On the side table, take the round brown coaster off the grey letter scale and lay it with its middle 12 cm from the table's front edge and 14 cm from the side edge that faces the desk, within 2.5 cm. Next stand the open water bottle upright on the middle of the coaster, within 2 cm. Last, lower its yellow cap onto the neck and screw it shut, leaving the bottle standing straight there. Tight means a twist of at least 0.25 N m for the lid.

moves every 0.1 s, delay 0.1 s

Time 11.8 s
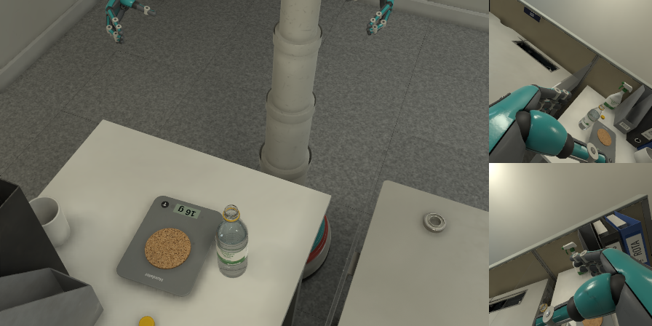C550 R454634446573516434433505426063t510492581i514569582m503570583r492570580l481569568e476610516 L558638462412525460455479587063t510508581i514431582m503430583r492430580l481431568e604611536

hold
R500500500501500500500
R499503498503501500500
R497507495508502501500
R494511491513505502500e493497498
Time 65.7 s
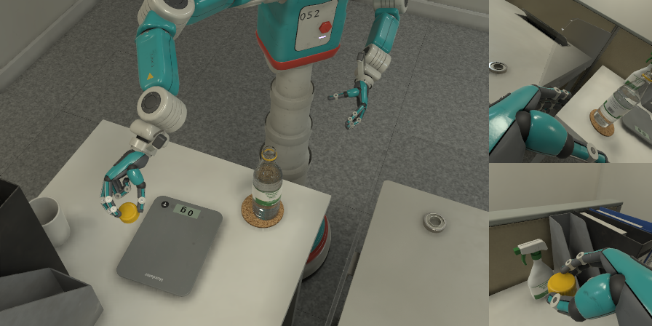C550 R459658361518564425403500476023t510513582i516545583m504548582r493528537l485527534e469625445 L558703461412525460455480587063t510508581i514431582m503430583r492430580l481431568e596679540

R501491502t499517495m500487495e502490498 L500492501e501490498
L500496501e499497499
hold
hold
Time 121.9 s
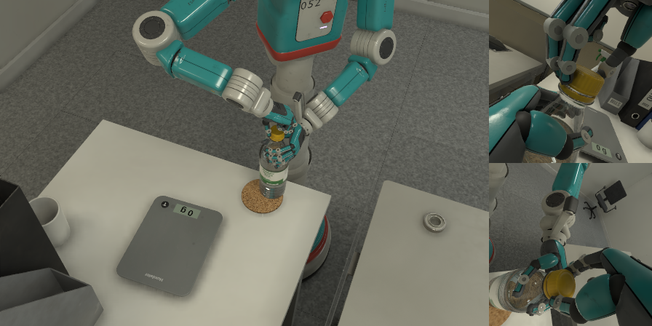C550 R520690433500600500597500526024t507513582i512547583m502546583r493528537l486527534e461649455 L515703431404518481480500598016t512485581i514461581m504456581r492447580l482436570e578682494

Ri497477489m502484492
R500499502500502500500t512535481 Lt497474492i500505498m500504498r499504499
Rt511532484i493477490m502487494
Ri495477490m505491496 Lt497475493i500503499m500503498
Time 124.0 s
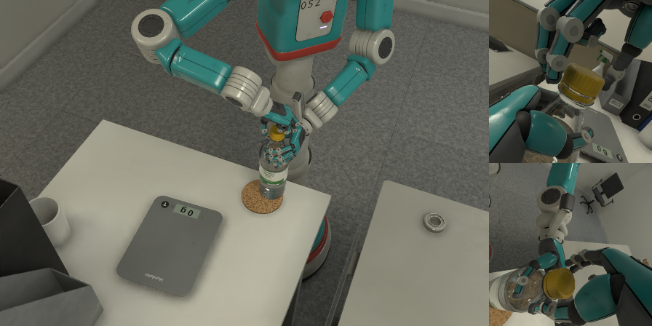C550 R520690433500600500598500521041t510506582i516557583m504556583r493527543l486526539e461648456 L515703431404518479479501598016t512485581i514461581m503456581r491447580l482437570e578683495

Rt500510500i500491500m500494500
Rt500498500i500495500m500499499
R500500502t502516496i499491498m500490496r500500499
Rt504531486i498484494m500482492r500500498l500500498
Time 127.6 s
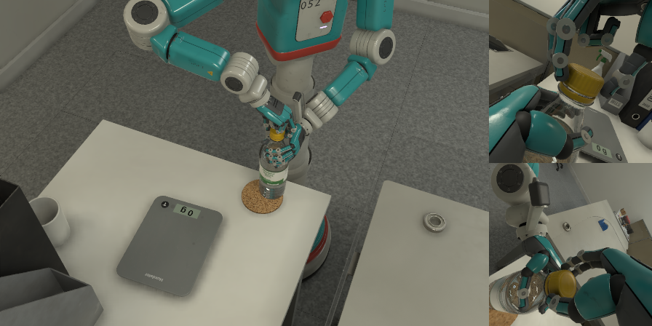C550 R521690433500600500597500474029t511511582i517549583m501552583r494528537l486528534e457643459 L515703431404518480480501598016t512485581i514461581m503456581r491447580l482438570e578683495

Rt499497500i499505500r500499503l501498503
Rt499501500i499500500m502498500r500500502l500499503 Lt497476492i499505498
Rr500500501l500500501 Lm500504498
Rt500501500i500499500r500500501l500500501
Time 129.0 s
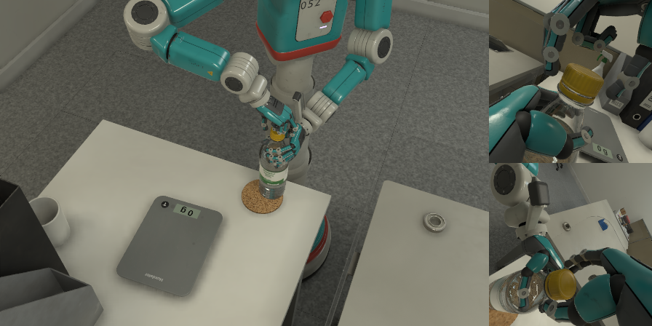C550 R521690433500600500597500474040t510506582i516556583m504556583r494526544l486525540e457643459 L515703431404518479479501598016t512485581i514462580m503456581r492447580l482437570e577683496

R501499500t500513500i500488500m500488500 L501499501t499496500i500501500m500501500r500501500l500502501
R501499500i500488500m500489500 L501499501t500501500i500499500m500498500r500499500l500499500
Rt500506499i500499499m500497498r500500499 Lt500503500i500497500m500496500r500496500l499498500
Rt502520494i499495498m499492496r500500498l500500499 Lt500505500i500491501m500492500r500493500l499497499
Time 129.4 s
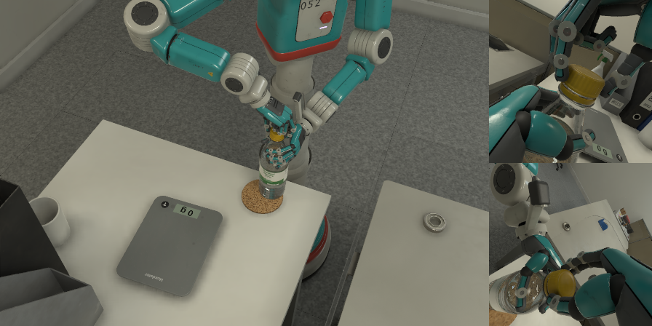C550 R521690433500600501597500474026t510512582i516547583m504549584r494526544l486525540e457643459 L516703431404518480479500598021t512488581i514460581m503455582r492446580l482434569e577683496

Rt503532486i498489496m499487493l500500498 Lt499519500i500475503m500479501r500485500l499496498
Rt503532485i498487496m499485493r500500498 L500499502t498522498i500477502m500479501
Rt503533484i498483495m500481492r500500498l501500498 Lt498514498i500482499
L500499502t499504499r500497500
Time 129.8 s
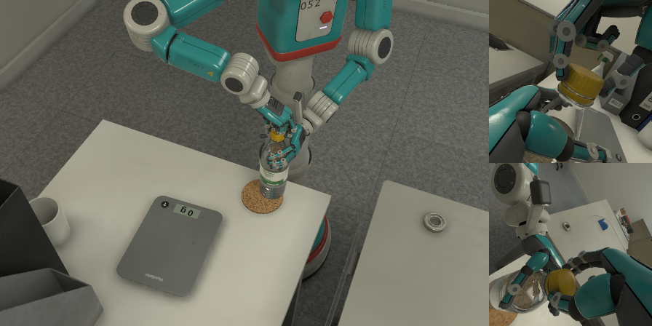C550 R521690433500600500597500474024t511515582i515548582m503549582r494526541l486525538e457643459 L516703431404517480479499598062t511508581i514437584m503434583r492432580l481429566e577683496

Rr500500498l500500498 Lt500499501i500496499l500501501
hold
Li499499500l500502501
Rt503533483r500500498l500501499 Ll500502501
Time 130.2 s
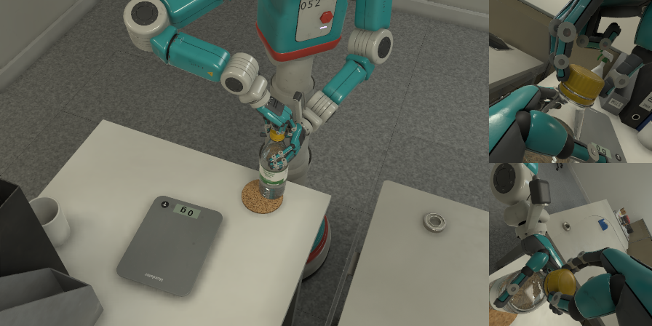C550 R521690433500600500597500474024t511514582i515547583m506549582r494526539l486526536e457643459 L516703431404517480479499598063t510508581i514431582m503431583r492430580l481429566e577683496

L502499502l500502501
L508498503
L517496505
R501496502 L529494507
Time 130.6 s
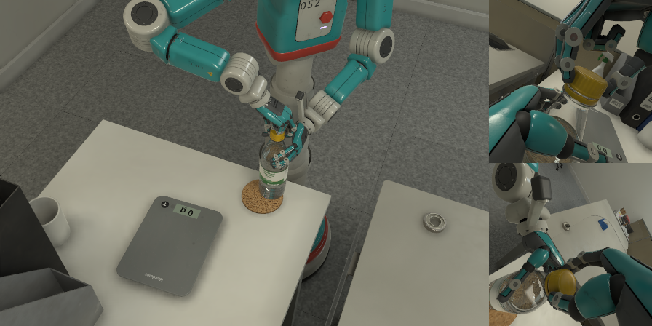C550 R521690433500600500597500474024t510514582i516547583m506549583r494526538l486526535e457643459 L518702432404517480479499598063t510508581i514431582m503431583r492430580l481432568e578683497

R501493501 L537493509
R500491500 L539493511498501495500l500499500
R499491499 L534495513496502489500
R497492496 L518501515495503481500e518495510
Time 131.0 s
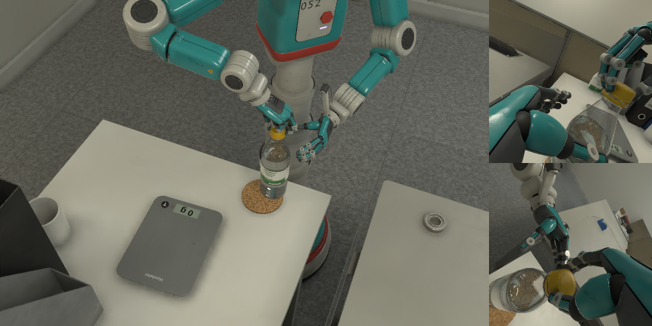C550 R521688432500600500597500474024t510514582i516547583m506549583r494526538l486526535e457642459 L532700435404522480480502598063t510508581i514431582m503431583r492430580l481431567e591682501

R495494493 L501507515494504475500e504500507
R494497491 L492509513492505472500e496503506
R493498490 L490509514492506472500
R494499490 L490509514492505472500
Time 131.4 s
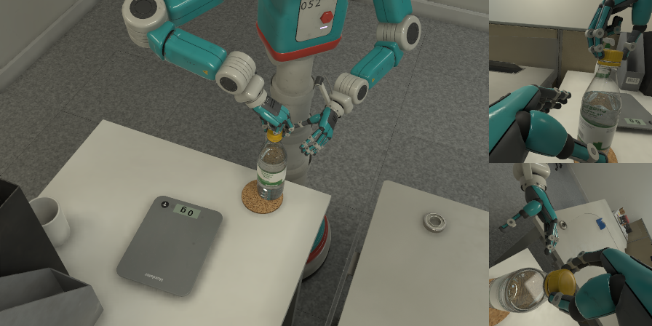C550 R518687429500600500597500474024t510514582i516547583m507549583r494526538l486526535e457640459 L533704441417552482490516598063t510508581i514431582m503431583r492430580l481431567e595681505

R495499491 L491510515492505472500
R495498491t506533483m497480492r500501500l500501499 L490510515492505471500
R494498491 L490510515493505471500
R494498491 L490510514493505472500
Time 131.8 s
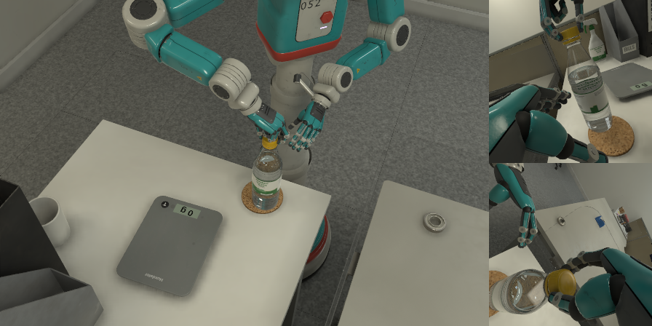C550 R516687424500600500597500474024t510514582i516547583m506549583r494527538l486527534e457641458 L530709446443580480506528596063t510508581i514431582m503431583r492430580l481431567e590683508

R494499491 L489511514493506472500e486503498
R495499491 L488511514492506472500e483503497
R496498492 L487512513493505474500e480504498
R496498494 L484513507495503482500e478503496
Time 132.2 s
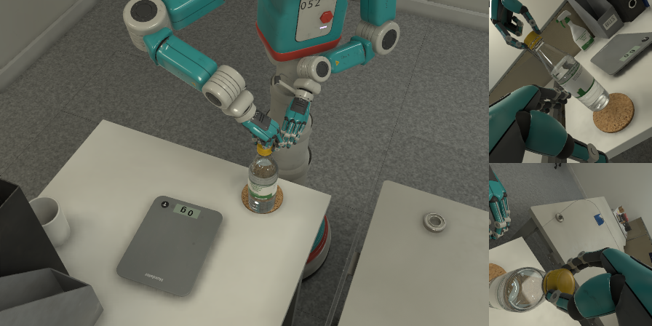C550 R513687420500600500597500474023t513514582i515547583m506548583r494527538l486527534e457642458 L526714451477594474526531591063t510508581i514431582m503431583r492430580l481431567e583685508

R497498496t501533483i499484495m498482492r499501499 L483513500497502491500e480501490
R499498498 L488508498499501497500e488499491
L496502500500500499500
L500500502
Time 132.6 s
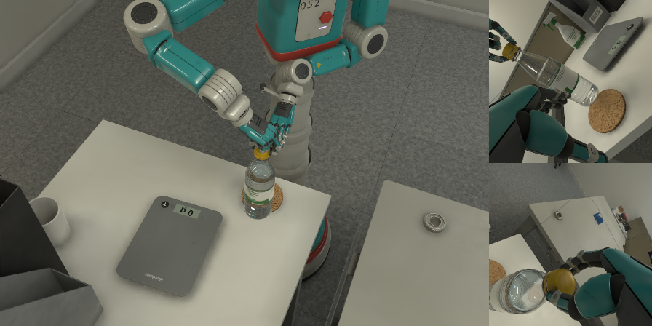C550 R512687417500600500597500474023t512514582i517547583m505548583r493528537l486527534e458643457 L520718451489595471532531590063t510508581i514431582m503431583r492430580l481431567e576686506

hold
hold
hold
hold
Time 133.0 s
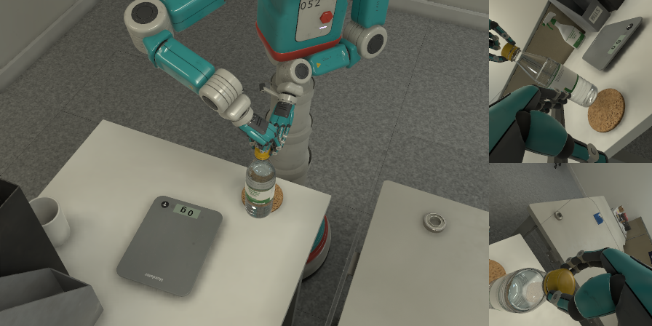C550 R512687418500600500597500474023t512514582i517547583m505549583r493528537l486527534e458643457 L520718452489595472532530590063t510508581i514431582m503431583r492430580l481431567e576686506

L501500500
hold
hold
hold
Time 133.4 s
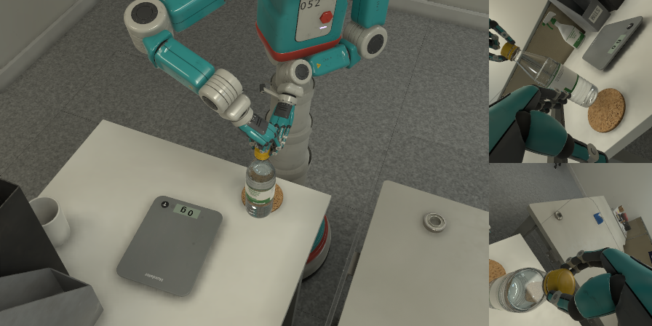C550 R512687418500600500597500474023t512514582i517547583m505549583r493528537l486527534e458643457 L520718451489595472532530590063t510508581i514431582m503431583r492430580l481431567e576686506

Rt501533483i497485495 Lt515501499i501501500m500510500r500506500l500507504
Lt516501499i501508502m499515500r500514502l499509504
Lt516501498i501510502m499514500r500515502l498509504
Lt516500496i500511501m500511500r500513500l499506502
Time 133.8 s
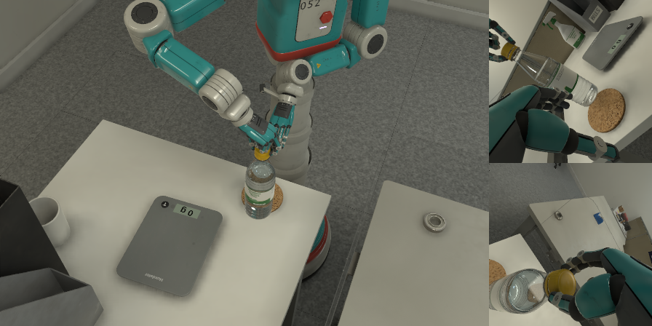C550 R512687418500600500597500474023t509515582i517547583m505549583r493528537l486527534e458643457 L520718451489595472532530590060t524509580i514435583m502442583r492439582l481438571e576686506

Lt516499495i500508500m500507500r500508499l500506501
Lt515499495i499507500r500505498
Lt513499494i500507499m500502500r500503499l501504500
Rt506532484m498480491 Lt513498493l501504500
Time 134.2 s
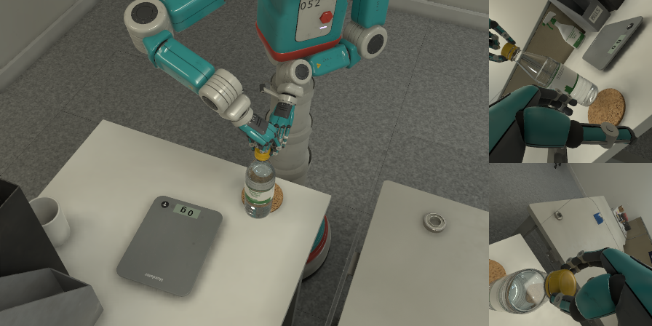C550 R512687418500600500597500474023t508515582i516547583m505550583r493528537l486527534e458643457 L520718451489595472532530590050t543508575i514447584m502451583r492450581l481445572e576686506

Lt513497492l501504500
Lt512497492
Lt511497491
Lt510496491
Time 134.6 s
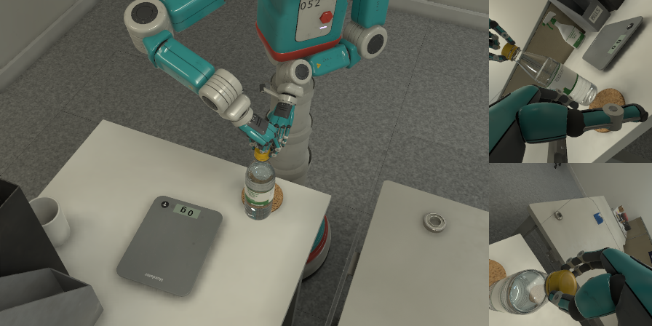C550 R512687418500600500597500474022t511515582i516547582m501549583r493528537l486527534e458643457 L520718451489595472532530590044t558505565i514451583m502451583r492451580l482449572e576686506

Lt510495490
L500501501t509495489
R500497502e500500499 L500504501t508495488e499504498
Re499503499 L501508502t506496491e500509498
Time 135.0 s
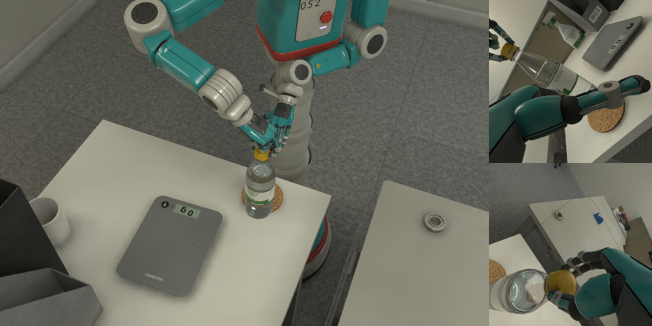C550 R512687418500600500597500474022t511515582i516547582m501549583r493528537l486527534e458643457 L520719451489595472532530590038t571499552i514451583m502451583r492451580l482449572e576686506

R501497501e499507499 L501512502e500513498
Re499509499 L501515501e499516498
Re499510499 L500517501e499519498
Rt501532484i498485495e499512499 L500518501e499520499
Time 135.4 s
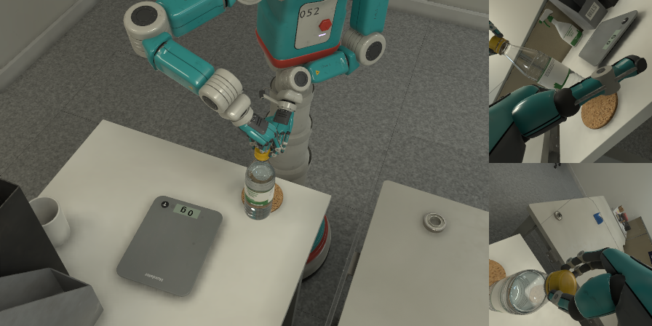C550 R512687417500600500597500474022t511515582i516547582m501549583r493528537l486527534e457645457 L520725451489595472532530590035t575496545i514451583m502451583r492451580l482449572e576691506

Re499513499 L500518501e499520499
R500498502e499513499 L501518501e500519498
Re500512499 L501516501e500517498
R501499502e500511499 L501513501e500514499
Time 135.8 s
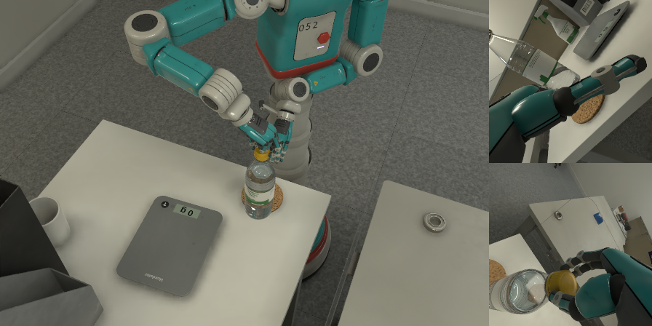C550 R512687417500600500597500474022t510515582i517546582m501549583r493528537l486527534e457650457 L520733451489595472532530590035t575496545i514451583m502451583r492451580l482450572e576699506

Re501509499 L500509501e499510499
L500505502e499505499
hold
hold
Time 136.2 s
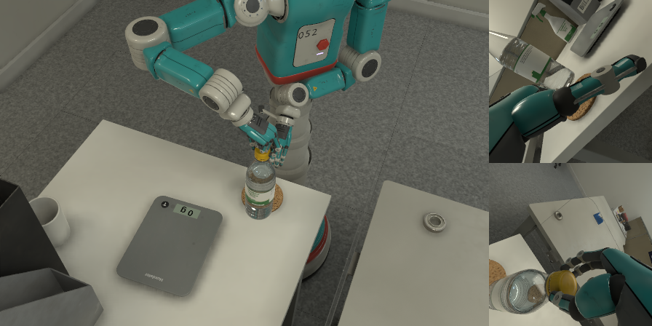C550 R512687418500600500597500474022t510515582i517546582m501549583r493528537l486527534e457653457 L520736451489595471532530590035t575496545i514451583m502451583r492451580l482450572e576703506

L501500501
hold
Rt502532484i497485495m503480491
hold
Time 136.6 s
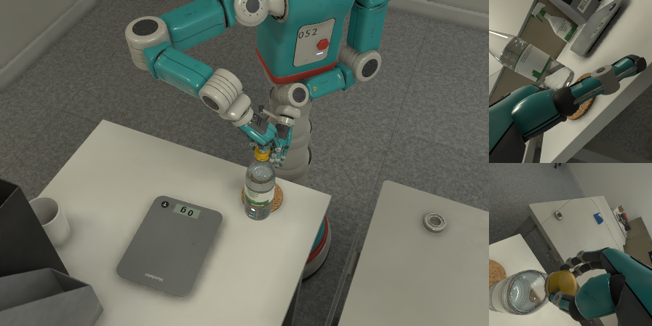C550 R512687418500600500597500474022t510515582i517546582m501549583r493528537l486527534e457653457 L520736451489595472532530590035t575496545i514451583m502451583r492451580l482450572e576703506

Le502499493
Rt506532484m496481492 Le505498488
Rt511532484 L501501500e505498486
Rt514531485i497487496 L500509497499500500500e500498490
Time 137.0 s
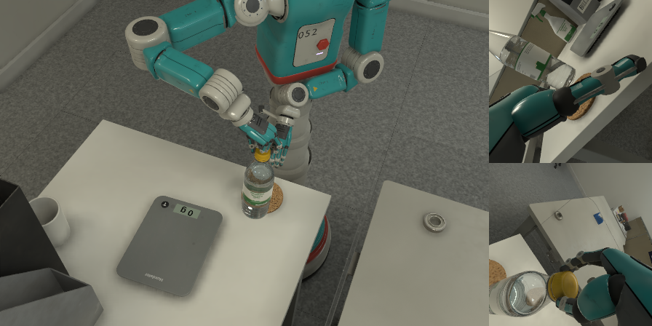C550 R512687418500600500597500474021t501516581i517545582m507550583r493528537l486527534e457653457 L520736451489595471532531590035t575496545i514451583m502451583r492451580l482450572e577703504

Rt515531485m497479491 L500516495499501500500
L499517496
Ri497485494m500479490 L500514497
L499509495
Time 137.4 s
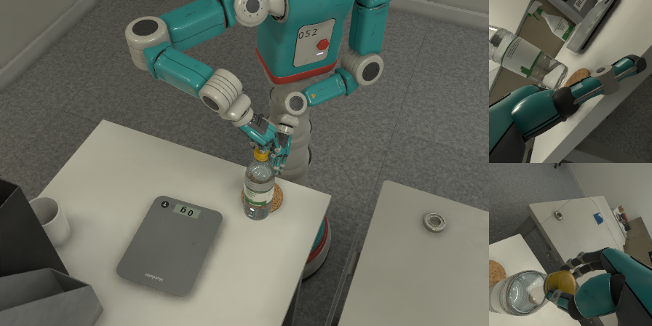C550 R512687417500600500597500474021t515515582i515546583m499547583r493528537l486527534e457653457 L520742449489595471532531589035t575496545i514451583m502451583r492451580l482450572e576703501

Rt498532484i498484494 L497504491
Rt495531484i499483494 L497501486
L497499483
Rt493531483m505483491 L497499482
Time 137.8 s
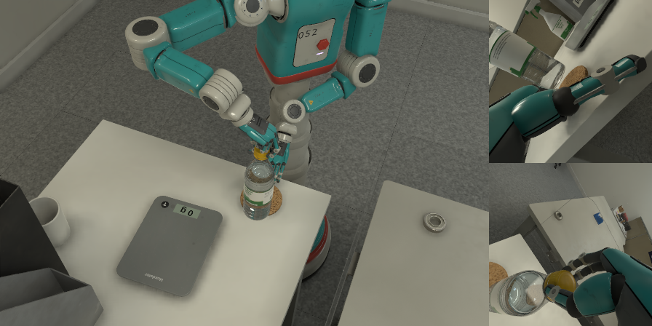C550 R512687417500600500597500474020t517516582i513547583m498545582r493528537l486527534e457653457 L519744444489595471532531589035t575496545i514451583m502451583r492451580l482450572e573702498

L497499483e492493481
Rt493531483 L497499483e493492479
L499498487e494493484
Rt499532484i500485495 L503494501e504499496
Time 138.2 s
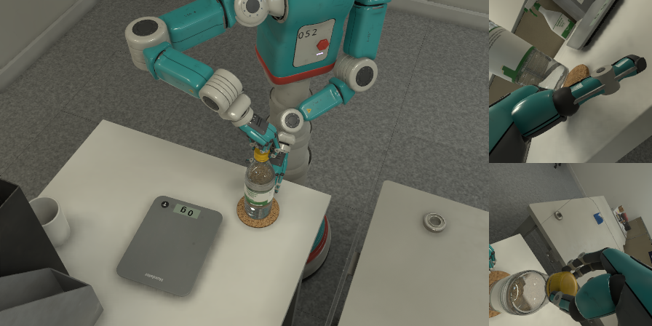C550 R512687417500600501597500474022t507515581i514546582m499549583r493528537l486527534e457653457 L517744436489595471532531589035t575496545i514451583m502451583r492451580l482450572e570699491

L508489516e514504508
Rt507531485i499488495m503478489 L513481525e522507516
L515476527
Rt512531485i498490496m500478490 L513478523
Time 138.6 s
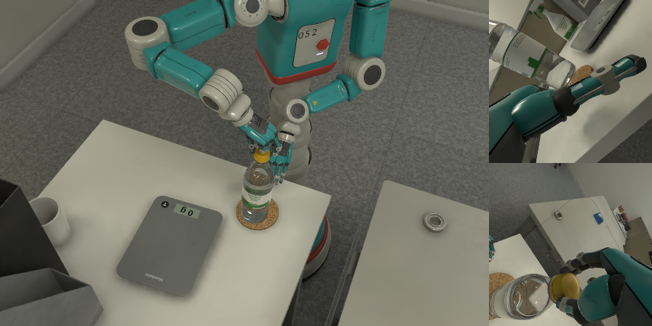C550 R512687418500600500597500474020t499516580i516542582m505550583r493528537l486527534e457653457 L521738443489595471532531589035t575496545i514451583m502451583r492451580l482450572e576701494

Rt516531486m496481492 L509484517
Rt518531486 L505491509
Rt518530486i498491497
Rt513533484m498480491
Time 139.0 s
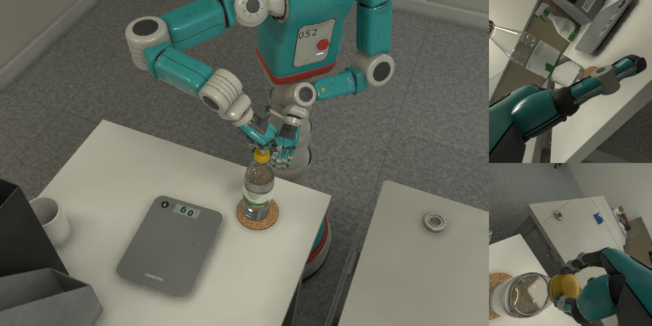C550 R512687418500600501597500474021t506515581i515544582m504549583r493528537l486527534e457653457 L524733448489595471533531589035t575496545i514451583m502451583r492451580l482450572e582701498

Rt507532483i499488495
Rt501531484i499486495m501481491
hold
R499500502t497530484i500485495
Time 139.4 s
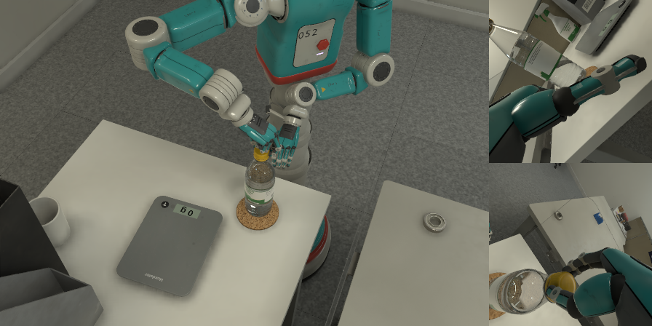C550 R512687418500600500597500474020t516516582i513546582m504548583r493528537l486527534e457653457 L524733448489595471532531589035t575496545i514451583m502451583r492451580l482450572e582701498

R498503504
R498504505
R498504504t498531484m498482492
R499504503
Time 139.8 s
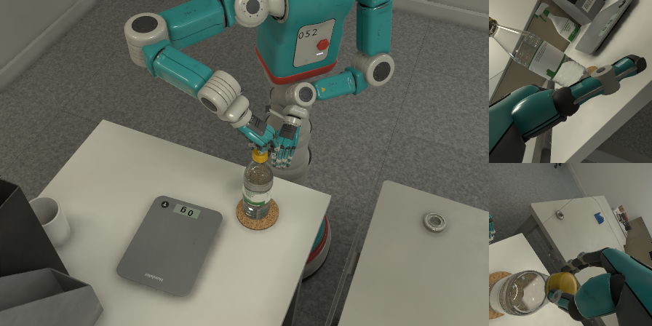C550 R511689418500600500597500474021t511516582i515545582m505549583r493528537l486527534e456651458 L524733448489595471532531589035t575496545i514451583m502451583r492451580l482450572e582701498

R500503502
R501501502i499487496m500479490
hold
Rt504530485i499491497m503477489
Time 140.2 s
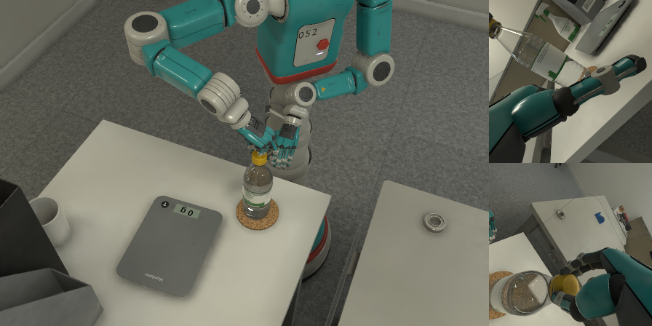C550 R511690419500600500597500474018t508517581i515541581m498549583r493528537l486527534e456651458 L524733448489595471532531589035t575496545i514451583m502451583r492451580l482450572e582701498

Ri499493498m506476488
hold
R500502502t501522491i499495498m502481492
Rt501507498i500498499m499494498
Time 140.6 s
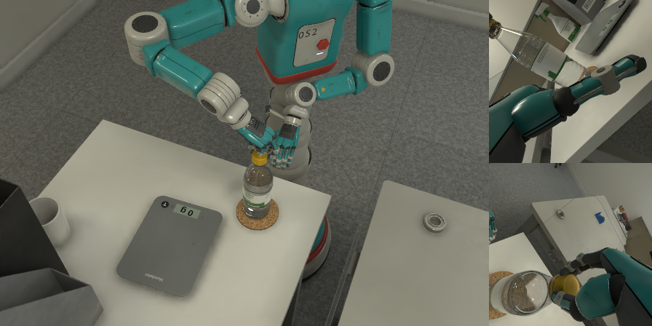C550 R511690419500600500597500474018t508517581i515541582m503550583r493528537l486527534e456651458 L524733448489595471532531589035t575496545i514451583m502451583r492451580l482450572e582701498

R500501501t501499500i500501500m498501500
Rt501497500i500504500m498503500
Rt501495500i500506501m498505500
Rt502481500i500522501m500518499r500498502l500499502
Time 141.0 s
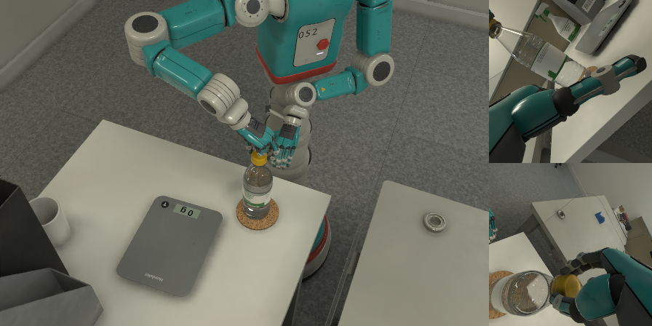C550 R511691418500600500597500474024t508514581i515543582m501552583r493528537l486527534e456651458 L524733448489595471532531589035t575496545i514451583m502451583r492451580l482450572e582701498

Rt501483501m502514500r500499504 L501499502
Rt501489500i500513500m504507499l500499504
Rm503499500r500500502
Ri500501500r500500501
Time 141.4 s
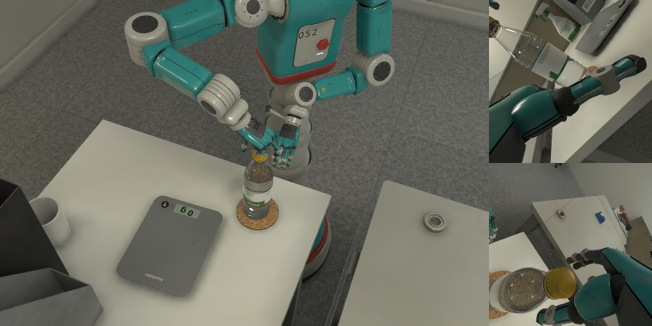C550 R511691418500600500597500474057t510497582i515563583m503565583r493527540l485526537e456651458 L524733448489595471532531589035t575496545i514451583m502451583r492451580l482450572e582701498

R500497502m501499500r500500501 L502499501
R500488502r500500501l501500501 L506497502499499500500
R499479502500501500500r500500501 L512495503499498500500
R493475500499504498500r500500501 L519493504499497500500
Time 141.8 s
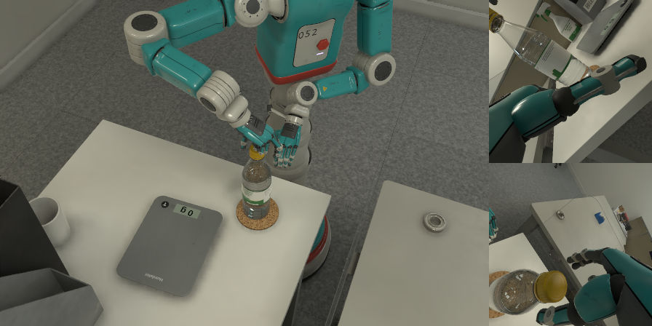C550 R511688418500600500597500474056t510497582i515564583m504564583r493527542l486526538e456651458 L525732448489595470532532589035t575496545i514451583m502451583r492451580l482450572e583701499

R486476499497508496500r500500501 L523491504499497500500
R478484498496511494500r500500501 L525490505499497500500
R473492497496513493500r500500501 L526489505499497500500
R469495495496515492500 L526489505499496500500e521493505
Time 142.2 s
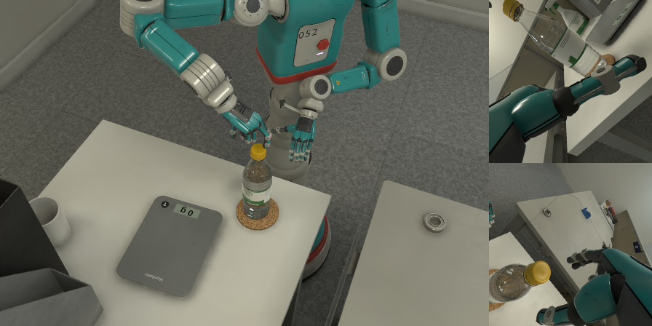C550 R504680417506600496593493463056t510497582i515564583m504564583r493527543l486526539e454639464 L535728450491595469528533590035t575496545i514451583m502451583r492451580l482450572e590700502

R469496495495516492500 L525490504499496500500
R471496496495515492500 L524491504499497500500
R473497497496514493500 L522491504499497501500
R479497498497511494500 L518493503
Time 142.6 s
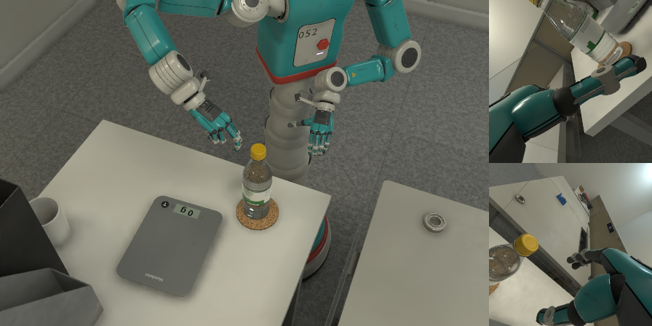C550 R492678415516598488581480445056t510497582i515564583m504564583r493527543l486526539e452634474 L545724451492594467523534591035t575496545i514451583m502451583r492451580l482450572e599697505

R485498499498507496500 L512495503499498500500
L507497502
R498499501499501500500 L502499501
hold
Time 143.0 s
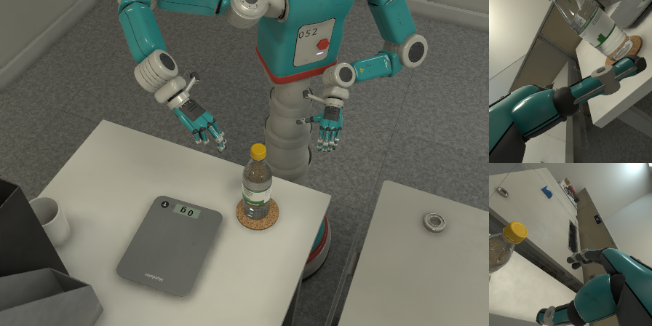C550 R487678414520597484574474438056t510497582i515564583m504564583r493527543l486526539e451635478 L549723452492594466521535591035t575496545i514451583m502451583r492451580l482450572e603695508

hold
hold
hold
hold
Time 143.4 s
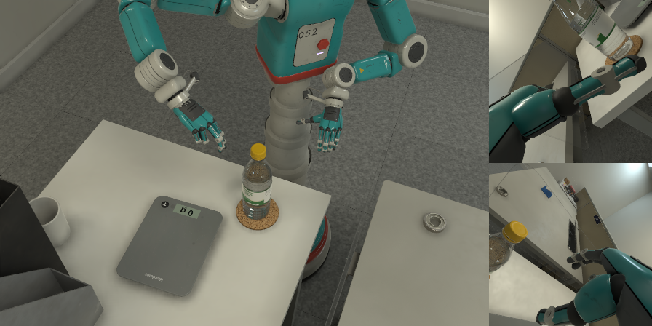C550 R486678414519597483574474438056t510497582i515564583m504564583r493527543l486526539e451634478 L549723452492594466521535591035t575496545i514451583m502451583r492451580l482450572e603695508

hold
hold
hold
hold
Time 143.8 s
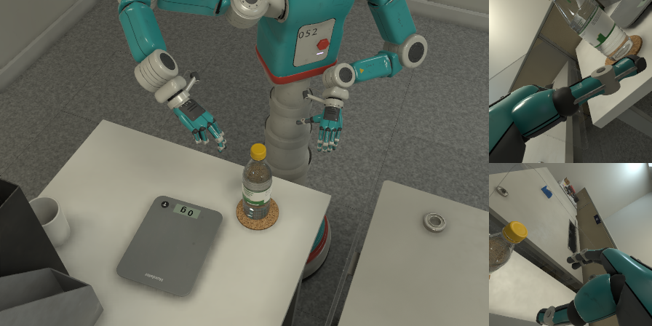C550 R487678414519597483574474438056t510497582i515564583m504564583r493527543l486526539e451634478 L549723452492594466521535591035t575496545i514451583m502451583r492451580l482450572e603695508

done
